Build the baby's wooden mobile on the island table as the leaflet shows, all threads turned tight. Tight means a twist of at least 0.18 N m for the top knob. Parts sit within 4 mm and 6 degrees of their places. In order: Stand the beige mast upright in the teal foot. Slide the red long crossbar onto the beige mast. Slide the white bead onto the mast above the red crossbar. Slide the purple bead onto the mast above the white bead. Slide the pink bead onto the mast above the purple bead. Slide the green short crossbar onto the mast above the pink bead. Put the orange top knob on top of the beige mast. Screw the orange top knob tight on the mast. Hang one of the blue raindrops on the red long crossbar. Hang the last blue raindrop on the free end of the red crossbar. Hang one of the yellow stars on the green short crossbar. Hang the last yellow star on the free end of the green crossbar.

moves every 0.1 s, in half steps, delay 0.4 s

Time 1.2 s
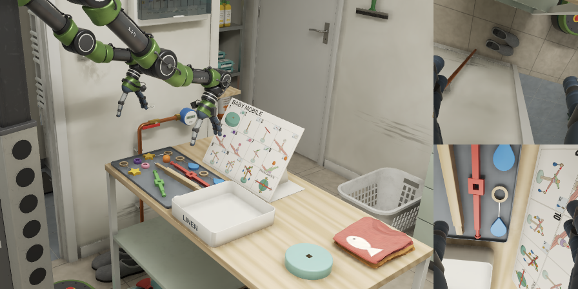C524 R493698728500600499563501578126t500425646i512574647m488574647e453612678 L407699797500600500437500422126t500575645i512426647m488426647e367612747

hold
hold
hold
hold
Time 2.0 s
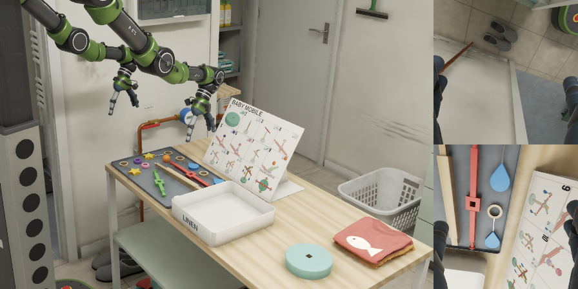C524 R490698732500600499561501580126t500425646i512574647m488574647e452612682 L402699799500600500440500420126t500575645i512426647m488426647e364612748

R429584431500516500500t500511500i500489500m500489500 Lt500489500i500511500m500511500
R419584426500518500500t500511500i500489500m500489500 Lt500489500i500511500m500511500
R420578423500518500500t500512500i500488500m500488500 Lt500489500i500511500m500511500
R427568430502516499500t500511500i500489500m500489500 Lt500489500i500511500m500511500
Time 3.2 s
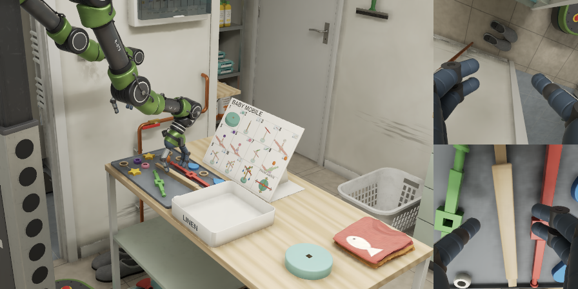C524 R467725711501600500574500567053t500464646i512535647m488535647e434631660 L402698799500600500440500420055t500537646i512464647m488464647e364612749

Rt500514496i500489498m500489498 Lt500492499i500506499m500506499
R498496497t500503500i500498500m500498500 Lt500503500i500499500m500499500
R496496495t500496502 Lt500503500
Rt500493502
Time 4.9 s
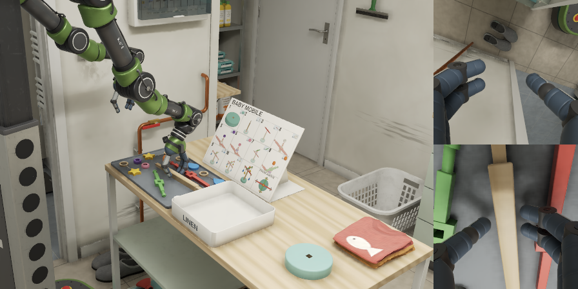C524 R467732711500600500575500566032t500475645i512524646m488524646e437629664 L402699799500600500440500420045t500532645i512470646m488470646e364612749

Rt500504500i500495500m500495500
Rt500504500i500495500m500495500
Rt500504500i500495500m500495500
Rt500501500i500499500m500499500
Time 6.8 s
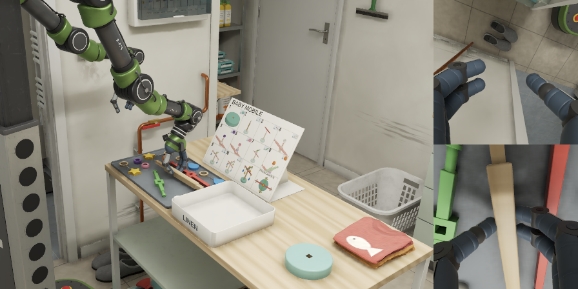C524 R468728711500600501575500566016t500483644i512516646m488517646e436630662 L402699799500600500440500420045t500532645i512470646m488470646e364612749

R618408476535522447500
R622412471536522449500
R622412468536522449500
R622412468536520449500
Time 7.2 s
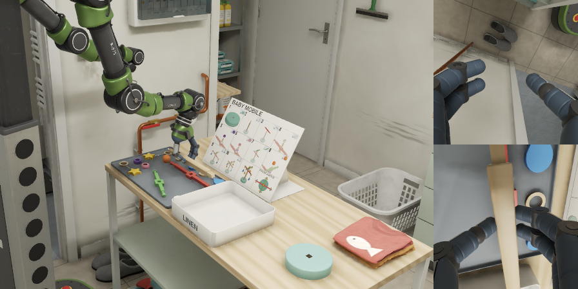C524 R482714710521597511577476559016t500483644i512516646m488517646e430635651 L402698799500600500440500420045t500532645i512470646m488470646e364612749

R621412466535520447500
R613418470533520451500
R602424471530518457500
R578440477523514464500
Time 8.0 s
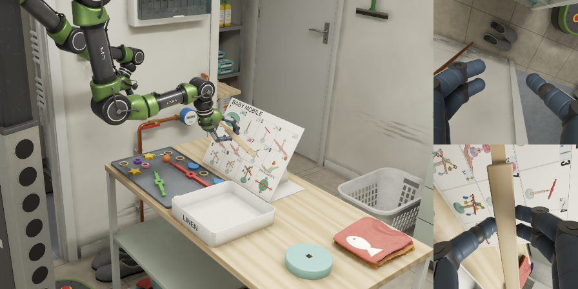C524 R523685701573560533556420520016t500483644i512516646m488516646e421638636 L402698799500600500440500420045t500532645i512470646m488470646e364612749

hold
hold
Rt500517493m500483493
R499498498
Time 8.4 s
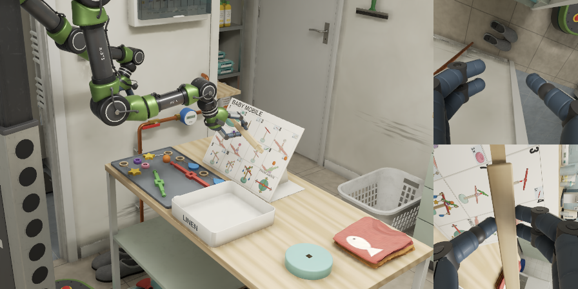C524 R529680700580550534549414512016t500483644i512516646m488516646e421638635 L402698799500600500440500420045t500532645i512470646m488470646e364612749

B499497500
B497488500
B493474501
R502500493500500500500 B490461501
B487450501
B486443500
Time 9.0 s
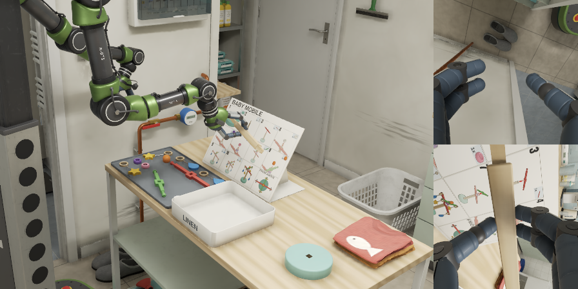C524 R529680699580550534549414513016t500483644i512516646m488516646e421638635 L403699799500600500439500420045t500532645i512470646m488470646e364612749

B485439501
B485440501
B486445501
B487453501
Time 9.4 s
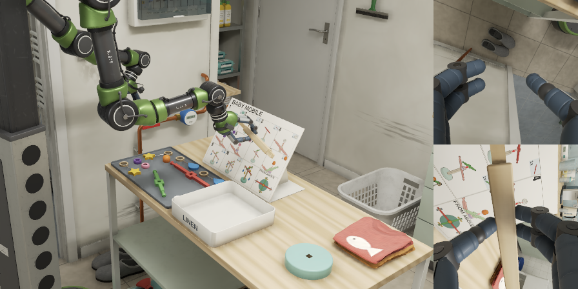C524 R540680686580550534549414513016t500483644i512516646m488516646e430638624 L413699786500600500440500420045t500532645i512470646m488470646e373612737

B490463501
B493475500
B497488500
hold
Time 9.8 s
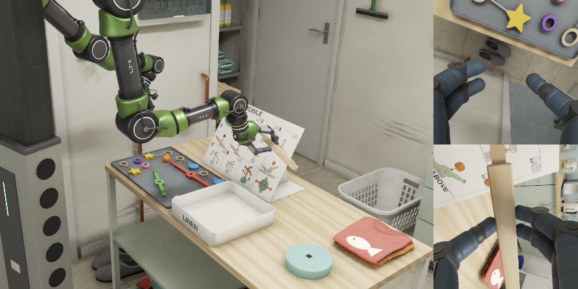C524 R557681665579551534549414513016t500483644i512516646m488516646e449638601 L430698764499600500440500420045t500532645i512470646m488470646e391612714

hold
hold
hold
hold
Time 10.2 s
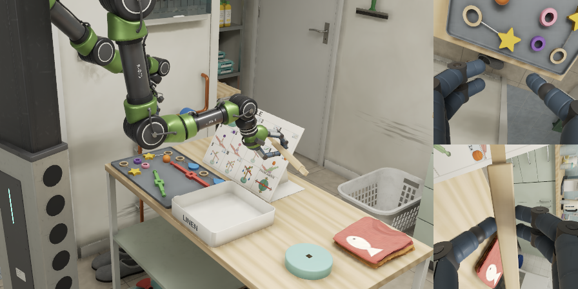C524 R561681659579551534549414513016t500483644i512516646m488516646e453638595 L434698758499600500440500420045t500532645i512470646m488470646e395611708

hold
hold
hold
hold
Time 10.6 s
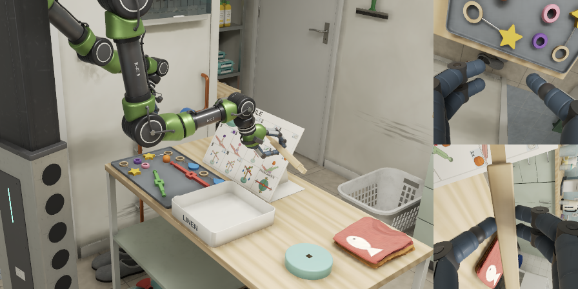C524 R560680661579550534549414513016t500483644i512516646m488516646e453638595 L433699760500600500440500420045t500532645i512470646m488470646e395612708

R498498491491492502500i500483493
R502498480481484505500
R506500465467472510500
R508502455457464516500
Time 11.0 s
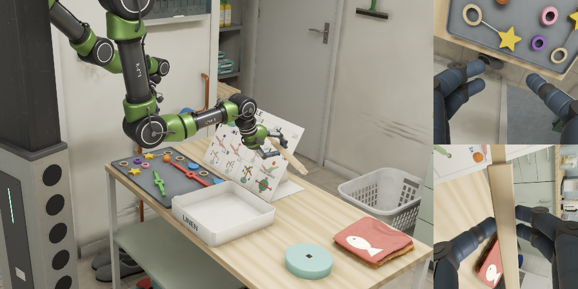C524 R561681660579550534549414513016t500483644i512516646m488516646e453638595 L434698759500600500440500420045t500532645i512470646m488470646e395612708

R509504450449458519500
R511502446445454520500
R510500444443452522500
R510500441442452523500
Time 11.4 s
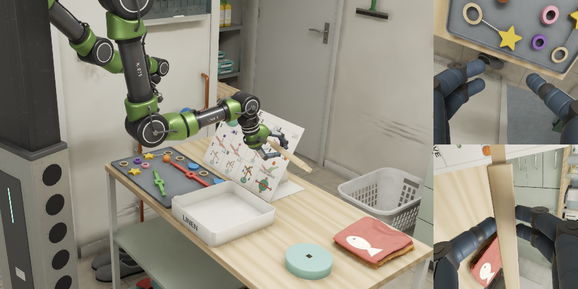C524 R561681657574557536550418529016t500483644i512516646m488516646e455638596 L433698759500600500440500420045t500532645i512470646m488470646e395612708

R510498439442452523500
R512496437442450523500
R513494439443450522500
R513494439443450522500
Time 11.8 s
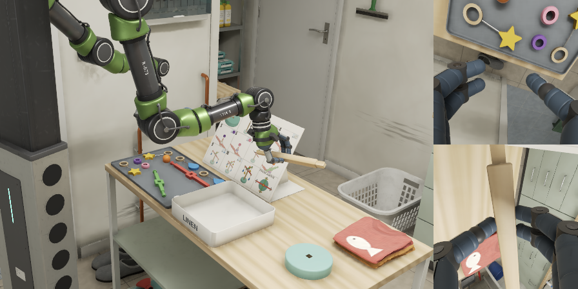C524 R563682646554579531544443569016t500483644i512516646m488516646e465636600 L433698759500600500440500420045t500532645i512470646m488470646e395612708

R512496440442452523500
R512496440442452523500
R511496443442452523500
R510496444443452524500
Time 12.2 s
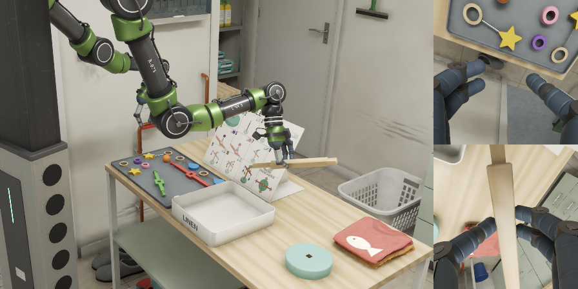C524 R565682637537591517528471592016t500483644i512516646m488516646e471634603 L433698759500600500440500420045t500532645i512470646m488470646e395612708

R505498445441452526500
R504498446441452526500
R502500448441452526500
R503500449441454526500
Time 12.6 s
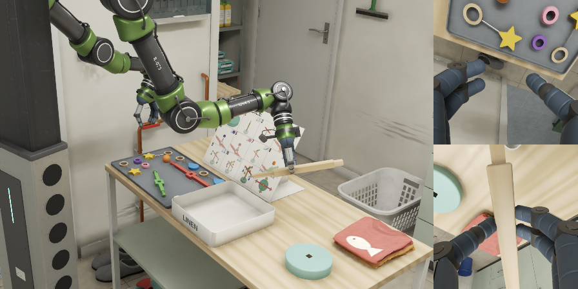C524 R567682626523597493502506600016t500483644i512516646m488516646e478631607 L434698759500600500440500420045t500532645i512470646m488470646e395612708

R503500449441454526500t500516494m500482492
R503502449443454524500
R505504448443454524500
R507506447443454524500
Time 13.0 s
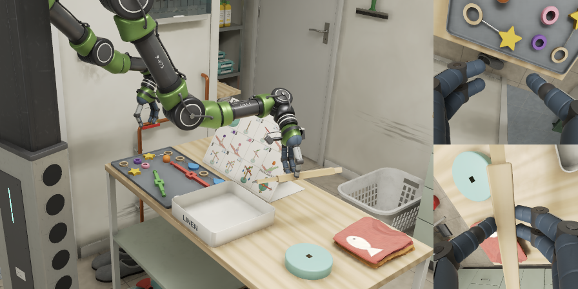C524 R568682617513593465471537588016t500483644i512516646m488516646e480629609 L434698759500600500440500420045t500532645i512470646m488470646e395612708

R508506445441454526500
R508506445443454527500
R510506444443454527500
R511506443444454526500
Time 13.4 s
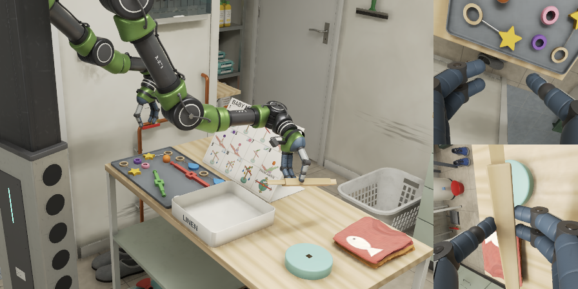C524 R570683606514576436440558555016t500482645i512516646m488516646e478630609 L433698759500600500440500420045t500532645i512470646m488470646e395612708

R512506440443454524500
R512504440441454526500
R510502444443454527500
R509500447441456528500
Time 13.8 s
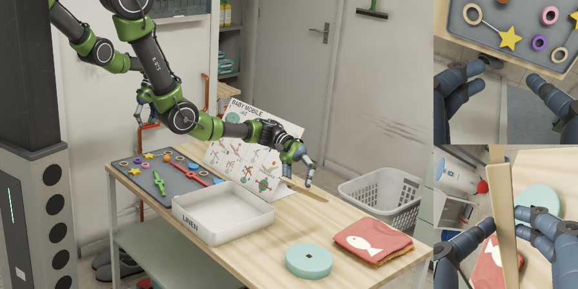C524 R572683598522556420422559521016t500482645i512516646m488516646e476632607 L433698759500600500440500420045t500532645i512470646m488470646e395612708

R507500451441458528500
R504502454439460530500
R499504460444464529500
R497508467448468528500
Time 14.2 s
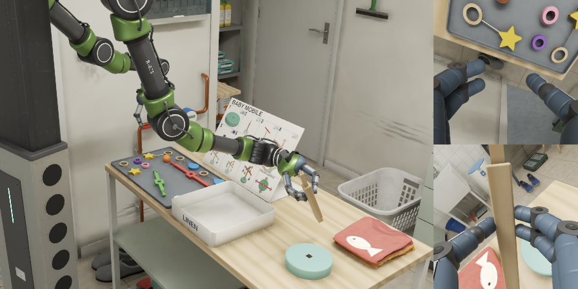C524 R575684588537532413414546480016t500482645i512516646m488516646e469635601 L433698759500600500440500420045t500532645i512470646m488470646e395612708

R496512475459474522500
R496516482470482516500
R497512490483490508500
hold
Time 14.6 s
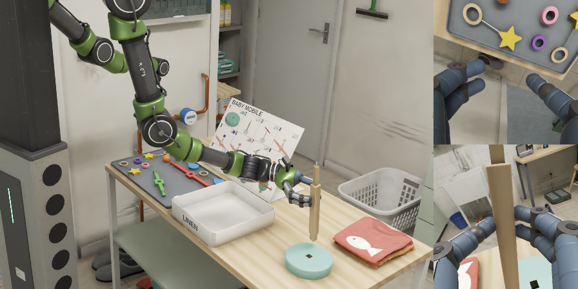C524 R577684580554509416416518449016t500482645i512516646m488516646e462637595 L433698759500600500440500420045t500532645i512470646m488470646e395612708

hold
hold
hold
hold
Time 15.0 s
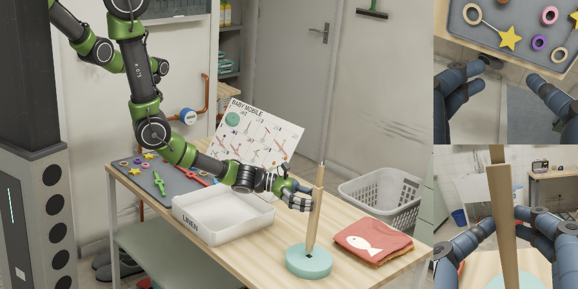C524 R577686578562500421421501438016t500482645i512516646m488516646e458638593 L433698759500600500440500420045t500532645i512470646m488470646e395612708

hold
R497496500
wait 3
R497508500499500498500
R497518500496502498500
R498530501
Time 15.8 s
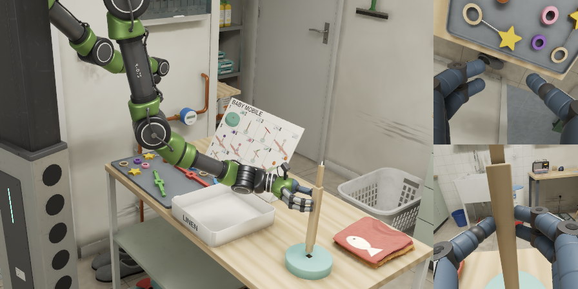C524 R577686578562500421421501438016t500482645i512516646m488516646e458638593 L433698759500600500440500420045t500532645i512470646m488470646e395612708

R498536501
R498542501
R499542498
R499530498
hold
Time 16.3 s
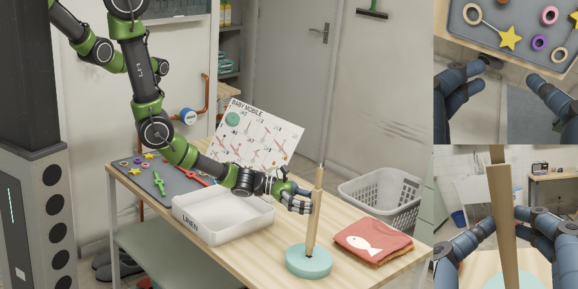C524 R576689578561499421421500439016t500482645i512516646m488516646e461637593 L433698759500600500440500420045t500532645i512470646m488470646e395612708

hold
hold
hold
Rt500509497i500492497m500492497
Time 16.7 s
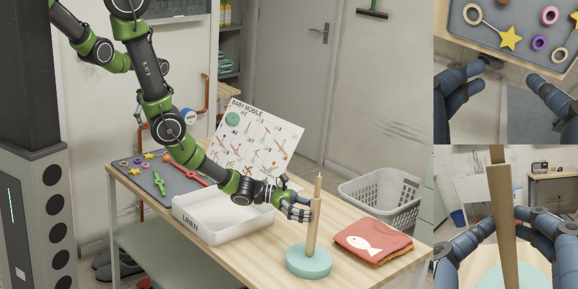C524 R577696578561498421421500439016t500482645i512516646m488516646e469635596 L434698759500600500440500420045t500532645i512470646m488470646e395612708

Rt500501500i500499500m500499500
Rt500499500i500501500m500501500
Rt500498500i500503500m500503500
Rt500497500i500504500m500504500
Rt500497500
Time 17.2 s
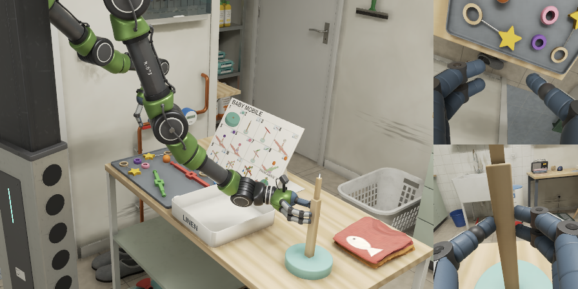C524 R577696578561498421421500439016t500482645i512516646m488516646e470635596 L433698759500600500440500420045t500532645i512470646m488470646e395612708

Ri500504500m500503500
Rt500498500m500503500
hold
Rt500499500i500502500
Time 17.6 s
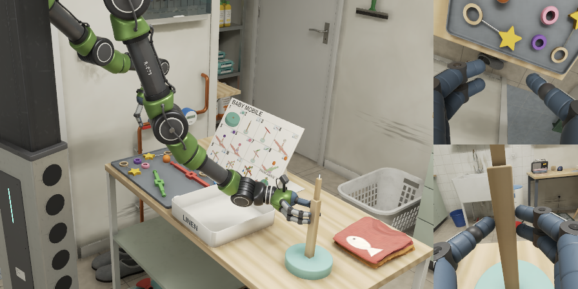C524 R577696578561498421421500439025t500478645i512520646m488520646e470635596 L433698759500600500440500420045t500532645i512470646m488470646e395612708

R489498509t500499500
R477498526m500501500
R461502548
R448504566504500502500
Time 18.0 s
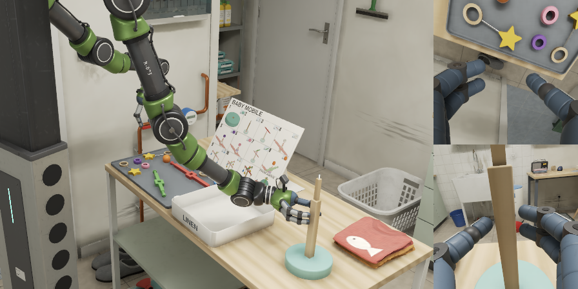C524 R577696578561498421421500439029t500476645i512523646m488523646e470635596 L433698759500600500440500420045t500532645i512470646m488470646e395612708

R437512588511498504500
R426520606519498508500
R417526621524498512500
R412530627530498515500
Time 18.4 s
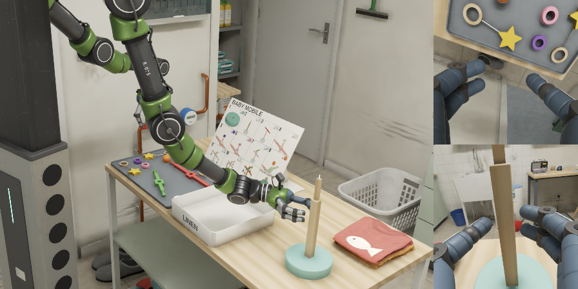C524 R573697583561499421421500439031t500476645i512524646m488523646e468636596 L434698759500600500440500420045t500532645i512470646m488470646e395612708

R411528630533498520500t500494500i500505500m500506500
R413524632536498523500
R414518633537500524500
R414514633537500527500
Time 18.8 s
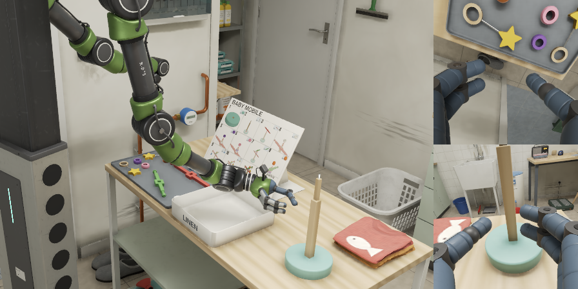C524 R558701604562513422421503438031t500476645i512524646m488523646e457638598 L433698759500600500440500420045t500532645i512470646m488470646e395612708

R415510635538500529500
R415508635537500532500
R413504636537502532500
R412502635539502533500
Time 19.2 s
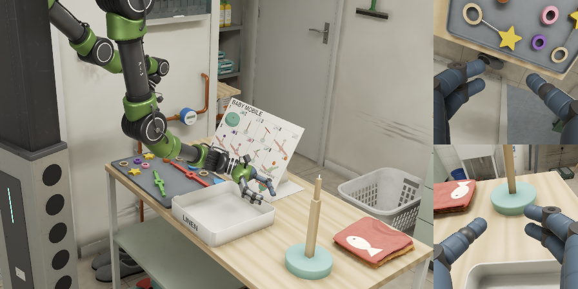C524 R545706624559534427421505438041t500470645i512528646m488529646e453638599 L433698759500600500440500420045t500532645i512470646m488470646e395612708

R411504633539502533500
R411508630539502533500
R411512630539500533500
R409518627540500532500
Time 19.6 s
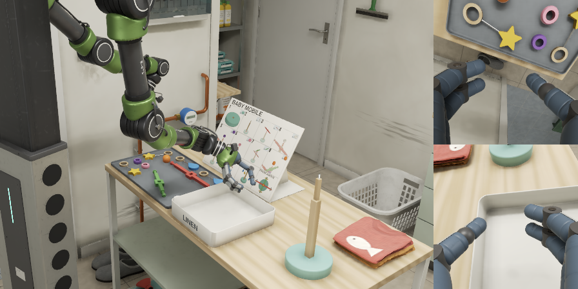C524 R530708647551558437421504439042t500470645i512529646m488529646e451638602 L433698759500600500440500420045t500532645i512470646m488470646e395612708

R410526626540500532500
R411534623540500532500
R411540620541500534500
R410544619544498534500
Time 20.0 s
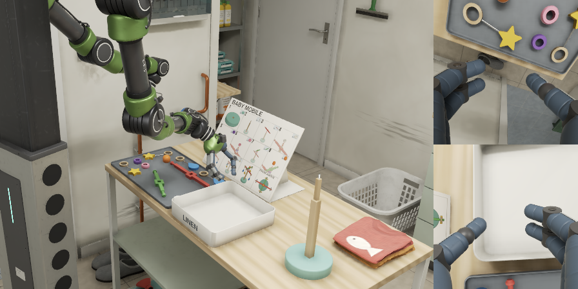C524 R515710670538579452420502440042t500470645i512529646m488529646e451637608 L433698759500600500440500420045t500532645i512470646m488470646e395612708

R413544613543498532500
R419546604540496532500
R432542586535496529500
R451538561527498522500
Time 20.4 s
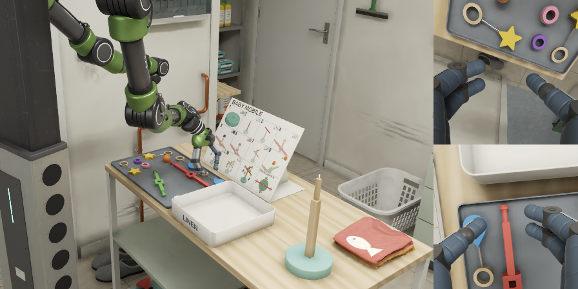C524 R497718694519595475420501440042t500470645i512529646m488529646e451634619 L433699759500600500440500420045t500532645i512470646m488470646e395612708

R471528535517498515500
R487516515
hold
R499500498503500500500
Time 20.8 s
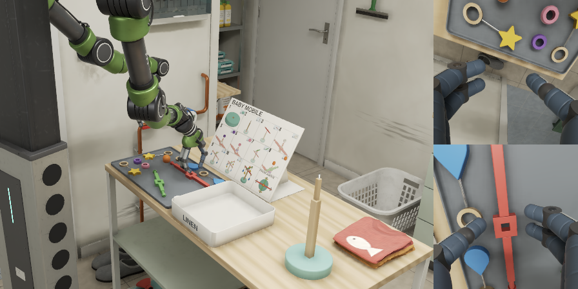C524 R484726711503600496421500438042t500470645i512529646m488529646e452631626 L433699759500600500440500420045t500532645i512470646m488470646e395612708

hold
hold
hold
hold
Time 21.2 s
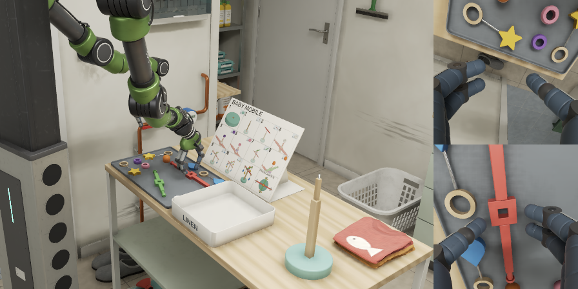C524 R482728713500600499422499438042t500470645i512529646m488529646e452630628 L433699759500600500440500420045t500532645i512470646m488470646e395612708

hold
R503498498
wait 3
R502510499
R503522498
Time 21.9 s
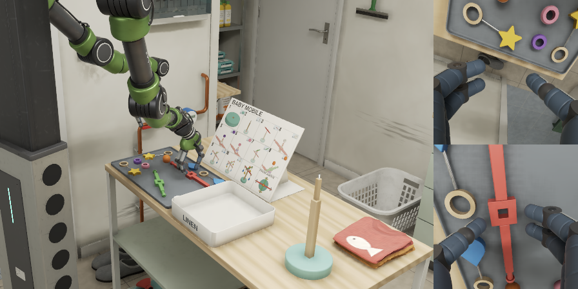C524 R482728713500600500422500438042t500470645i512529646m488529646e452630627 L433699759500600500440500420045t500532645i512470646m488470646e395612708

R503530498500502500500
R502528496
R500516497
hold
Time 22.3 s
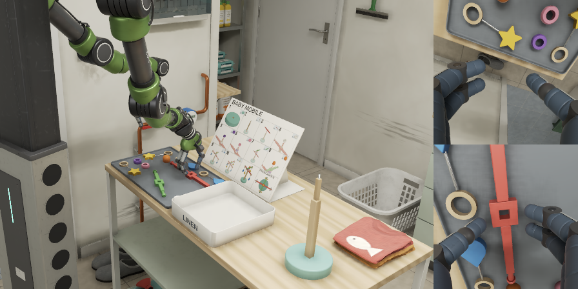C524 R483730713500600500422500438042t500470645i512529646m488529646e452630629 L433698759500600500440500420045t500532645i512470646m488470646e395612708

hold
Rt500504500i500496500m500496500
Rt500505500
Ri500495500m500496500
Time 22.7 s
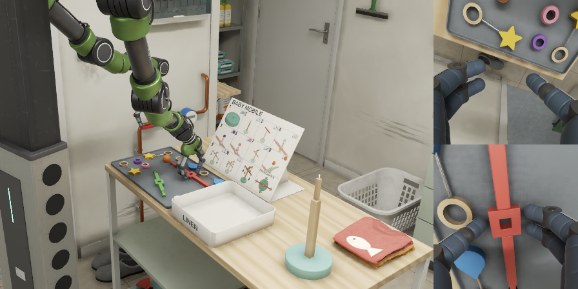C524 R483734713500600500421500439042t500470645i512529646m488529646e453628632 L433699759500600500440500420045t500532645i512470646m488470646e395612708

Rt500505500i500496500m500496500
R499498498t500505500i500496500m500496500
Rt500499500i500501500m500496500
Rt500504499i500497500m500498500
Rt500513496i500490498m500492498
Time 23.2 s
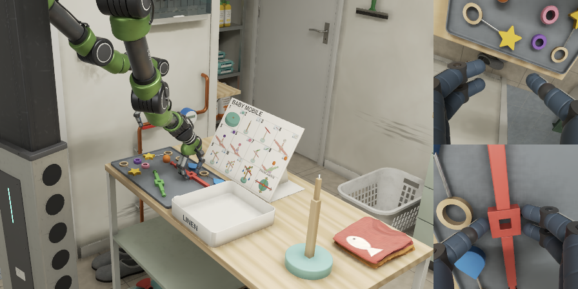C524 R483733713500600500421500439034t500474645i512524646m488525646e453628632 L433699759500600500440500420045t500532645i512470646m488470646e395612708

Rt500521492i500484495m500486495
Rt500522491i500483494m500483494
Rt500522491i500482493m500482494
Rt500521492i500481494
hold
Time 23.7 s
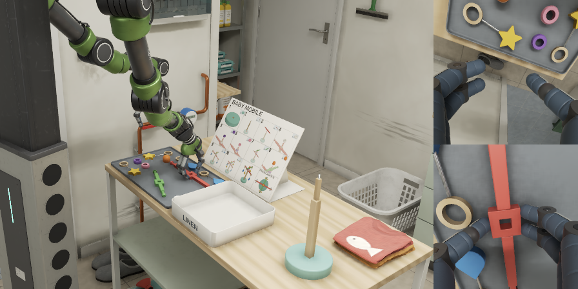C524 R483733713500600500421500439030t500476645i512523647m488524647e453628632 L433698759500600500440500420045t500532645i512470646m488470646e395612708

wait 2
R500476497
R502454496501502502500
R510438490507516505500
R519438482513536513500
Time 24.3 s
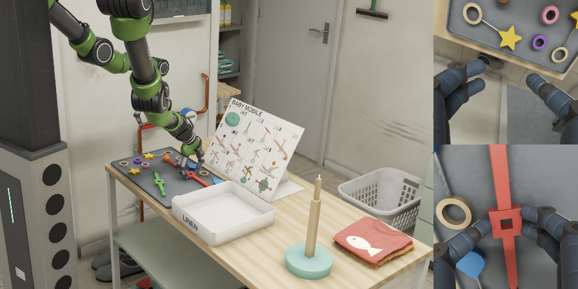C524 R483734713500600500421500439028t500478645i512523647m488523646e453628633 L433698759500600500440500420045t500532645i512470646m488470646e395612708

R527444473519554518500
R533448467524564524500
R534454459527570525500
R532456457530572525500
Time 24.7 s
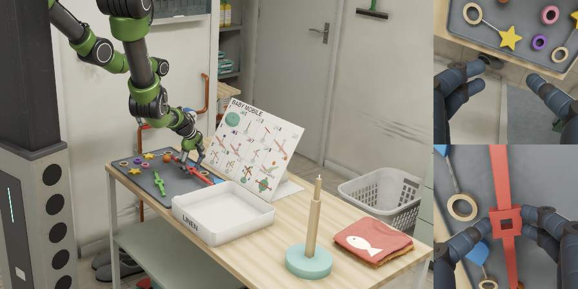C524 R484727712498600502418500442028t500478645i512523647m488523646e452631627 L433699759500600500440500420045t500532645i512470646m488470646e395612708

R533460454530572525500
R531462453530572525500
R535462450528572523500
R535464447530572522500
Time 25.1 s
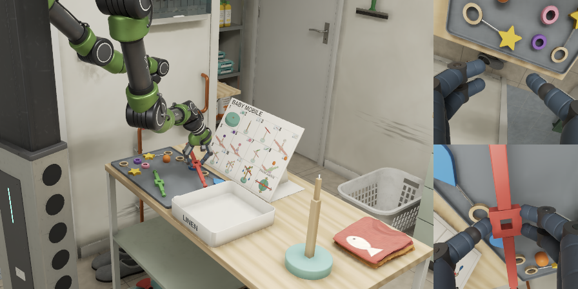C524 R489718707488598519403493476028t500478645i512523647m488523646e452635616 L433699759500600500440500420045t500532645i512470646m488470646e395612708

R537464446532572521500
R537466443532572521500
R538468442530572519500
R540470438529574518500
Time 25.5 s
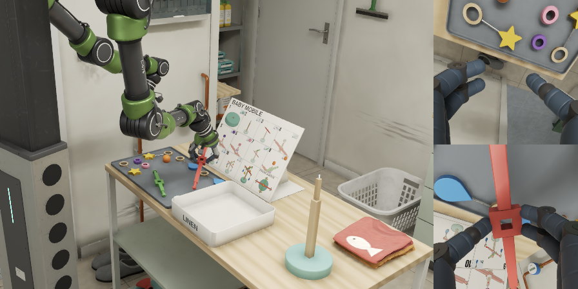C524 R495711700488590541403480516028t500478645i512523647m488523646e450638604 L433698759500600500440500420045t500532645i512470646m488470646e395612708

R542470437529574518500
R542470434531574517500
R544470433531574517500
R544472430530574515500
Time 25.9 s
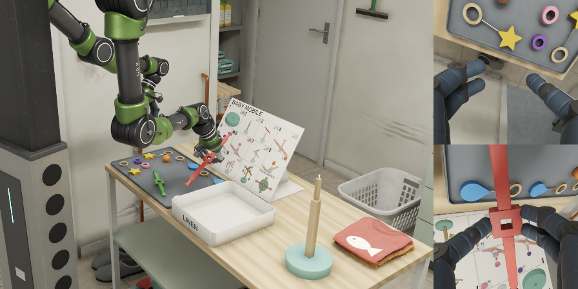C524 R502705691499580560421462549028t500478645i512523647m488523646e446639593 L433698759500600500440500420045t500532645i512470646m488470646e395612708

R547470430530574515500
R546470429530574515500
R547470430531574514500
R547470430531574514500
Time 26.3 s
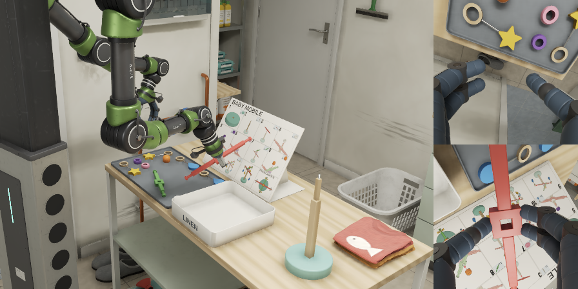C524 R510700680520569569453445569028t500478645i512523647m488523646e441639585 L433698759500600500440500420045t500532645i512470646m488470646e395612708

R547470430530574515500
R547466430531574517500
R547466430531574517500
R548464432531574517500
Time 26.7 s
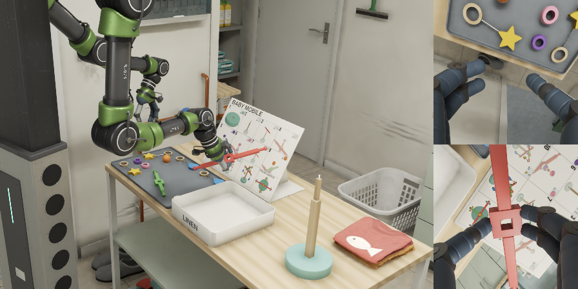C524 R518695668545560566490430570028t500478645i512523647m488523646e435638579 L433698759500600500440500420045t500532645i512470646m488470646e395612708

R548462435531574517500
R548460435531574517500
R546458436532574518500
R546456436532574518500
